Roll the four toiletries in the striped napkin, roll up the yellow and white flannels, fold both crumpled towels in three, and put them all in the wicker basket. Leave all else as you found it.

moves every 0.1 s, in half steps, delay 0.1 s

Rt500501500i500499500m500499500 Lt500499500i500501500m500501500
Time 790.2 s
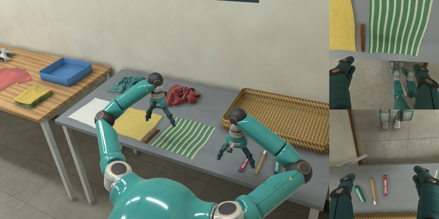C534 R553753515500600499414500551126t500425646i512574647m488574647e601727467 L472744585500600500586500449126t500575645i512426647m488426647e410717561

R503502505t500503501i500498501m500498501 L497504504t500497501i500503501m500503501
R507508512t500511504i500492503m500492503e503498496 L493512508t500490504i500508503m500508503
R511514521t500504500i500496500m500496500e502490495 L487522518500502500500t500495500i500505500m500505500e483496493
R515520528t500503499i500497499m500497499e502486495 L482530526i500504499m500504499e476490490
R518522533t500506497i500493498m500493498e500484496 L479530529500502500500t500496498i500503499m500503499e479490491
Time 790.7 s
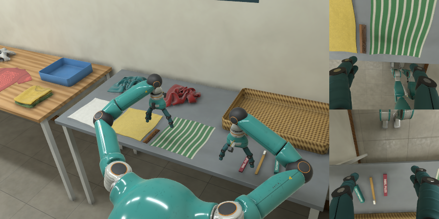C534 R555756519500600499414501551119t500432647i512568648m488568648e601725467 L470748589500600500586500448118t500568647i512433648m488433648e407717560

R519522535t500504500i500501500m500501500e499484498 L479532529500502500500t500495501i500504501m500504501e482492492
R519522535501502502500t500507501i500494501m500494501e499484498 L479534529t500499499i500502499m500502499
R519524535t500500499i500497499m500497499e497488504 L479536528502502499500t500493499i500510499m500510499
R519522535t500507499i500491499m500491499e496492505 L478534530t500492499
R519522535502500499500t500507499i500492499m500492499 L478534530500502500500t500491499i500511499m500511499
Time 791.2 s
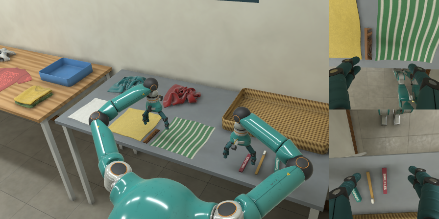C534 R560762528500600499414500551105t500439646i512560647m488560647e600722467 L464757597500600500585500447101t500560646i512442647m488442647e403717558

R519522535t500509500i500489500m500489500 L479534529t500493500i500511500m500511500
R519526535t500506500i500489500m500489500 L479534529500502500500t500494500i500506500m500506500
R519524535t500506500i500489500m500489500 L479534529t500494500i500506500m500506500
R519522535502502499500t500506500i500489500m500489500 L479534529502502499500t500493500i500506500m500506500
R518522533t500507500i500488500m500488500 L479534528503504501500t500492500i500512500m500512500
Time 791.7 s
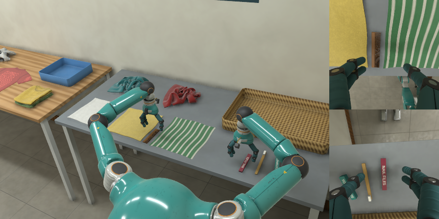C534 R566768538500600500414500552079t500449646i512545647m488545647e598725472 L459766605500600500584500445080t500550646i512453646m488453646e401721559

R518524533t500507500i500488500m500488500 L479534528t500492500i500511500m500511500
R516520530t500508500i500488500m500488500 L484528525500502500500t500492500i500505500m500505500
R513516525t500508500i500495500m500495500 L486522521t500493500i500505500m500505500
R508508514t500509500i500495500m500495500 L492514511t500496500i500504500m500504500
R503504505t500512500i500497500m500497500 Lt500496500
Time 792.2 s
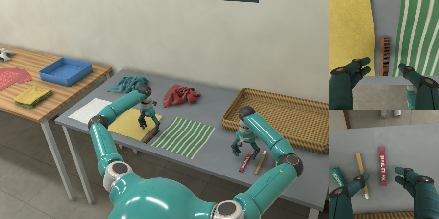C534 R569773545500600500415500552054t500461646i512532647m488532647e596727475 L455773611500600500583500444059t500540646i512464646m488464646e401723559

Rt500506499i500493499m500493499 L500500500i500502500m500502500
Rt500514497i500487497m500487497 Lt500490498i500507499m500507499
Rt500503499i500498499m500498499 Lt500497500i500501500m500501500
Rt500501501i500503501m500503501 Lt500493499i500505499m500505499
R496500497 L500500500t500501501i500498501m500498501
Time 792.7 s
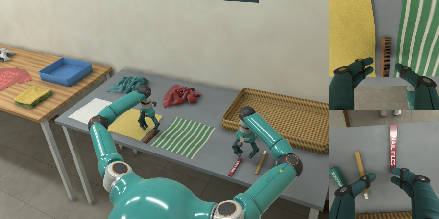C534 R569773545500600500415500552036t500472645i512525646m488525646e596727475 L455773611500600500583500444048t500533645i512468646m488468646e401723559

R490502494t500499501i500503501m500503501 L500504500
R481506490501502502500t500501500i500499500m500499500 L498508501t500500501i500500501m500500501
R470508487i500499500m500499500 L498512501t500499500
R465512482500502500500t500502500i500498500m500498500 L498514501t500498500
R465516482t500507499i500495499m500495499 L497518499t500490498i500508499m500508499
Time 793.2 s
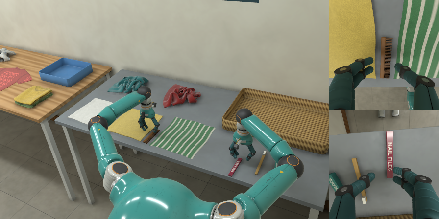C534 R563775542500600500415500553039t500471646i512527647m488527647e596728475 L454775611500600500583500444046t500532646i512469647m488469647e401724559

R473520487t500502500i500498500m500498500e503504496 L499520498t500497499i500502499m500502499
R485520492t500507498i500494499m500494499 L500520500t500489497i500509498m500509498
R495516496t500499500i500501500m500501500 L501514502t500502501i500500501m500500501
R499510498i500501500m500501500 L500508500i500499501m500499501
Rt500497501
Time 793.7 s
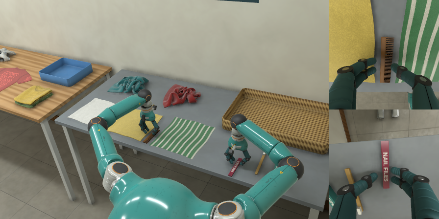C534 R560779540500600500415500553031t500475645i512524646m488524646e597730474 L454780611500600500583500444036t500526645i512474647m488474647e400725559

Li500499500m500499500
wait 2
R500504500 L500502500
R500506500 L500504500
R500506500 L500506500
R501506502 L500506500
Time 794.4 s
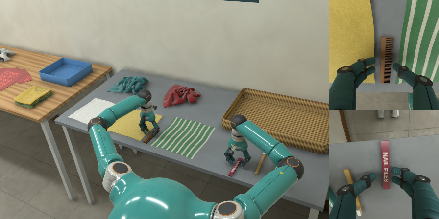C534 R560780540500600500415500553034t500474645i512525646m488525646e597730474 L454780611500600500583500444038t500528646i512473647m488473647e400726559

R500506500 L500506500
R500506500 L500506500
R500506500 L500504500
R500506500 L500504500
R500504500 L500506500
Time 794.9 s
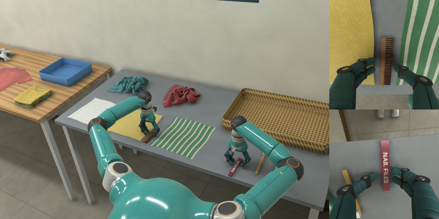C534 R560782540500600500415500553034t500474645i512525646m488525646e597731474 L454782611500600500583500444038t500528646i512473647m488473647e400726559

R500504500 L500506500
R500506500 L500504500
R500506500 L500504500
R500506500 L500506500
R500500500 L500500500m500499500
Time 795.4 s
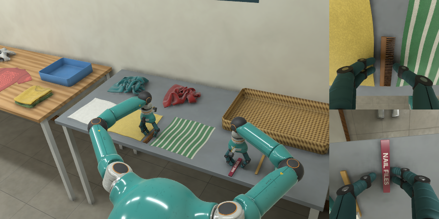C534 R560783540500600500415500553034t500474645i512525646m488525646e597732474 L454783611500600500583500444038t500528646i512473647m488473647e400727559

Li500499500
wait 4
Rt500501500i500499500m500499500 Lt500498500i500501500m500501500
Rt500502500 L502500499t500497500i500502500m500502500
R498502501t500501500i500500501m500500501 L504502498t500499500i500501500m500501500
Ri500500501m500500501 Lt500499500
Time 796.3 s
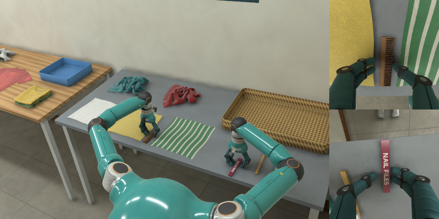C534 R560783540500600500415500553032t500475645i512524646m488524646e597732474 L454782611500600500583500444036t500526646i512473646m488473646e400727559

R498502501498502501500t500504499i500497499m500497499 L502500499t500495498i500504499m500504499
Rt500504500i500495500m500495500 L502500499t500498500i500504500m500503500
R500500500500500500500t500504499i500496499m500496499 Lt500496499i500503499
Rt500499500i500500501m500500501 Lt500501501i500500501m500499501
R500500500t500501500i500499500m500499500 L500502500t500499500i500501500m500501500
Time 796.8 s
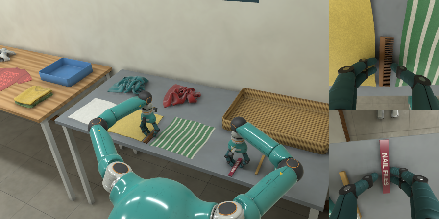C534 R559783540500600500416500554024t500479645i512521646m488521646e597732475 L455783610500600500583500444030t500523645i512476646m488476646e400727559

Rt500499501 Lt500501500i500500501m500501500
Rt500503501i500496500m500496500 Lt500499500i500501500
Rt500501499i500497499m500497499 Lt500495499i500504499m500504499
Rt500501500i500499500m500499500 Lt500491497i500507498m500507498
Rt500502499i500498499m500498499 Lt500499500i500503500m500503500
R500502500t500506499i500496499m500496499 Lt500499500
